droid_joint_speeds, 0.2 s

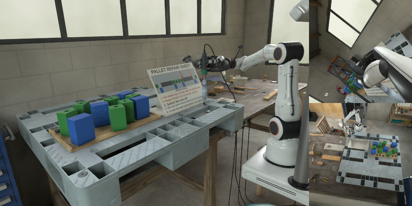R joints 38 1 107 57 112 -56, 545 -21 1266, 0 100 4, 100 0 6, 26, tips 22 45 176, 30 93 177, 6 92 177, -18 91 173, -40 93 155. Torso joints 373. Base. Camera -223 1093 1396, 72 -63 -28, -67 -74 -6

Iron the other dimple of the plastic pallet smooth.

[0.00, 0.00, 0.00, 0.00, 0.00, 0.00, 0.92, 0.000, 0.000, 0.000, 0.000, 0.000, 0.000, 0.000, 0.000, 0.000, 0.000, 0.000, 0.000, 0.000, 0.000, 0.000, 0.000, 0.000, 0.000, 0.00]
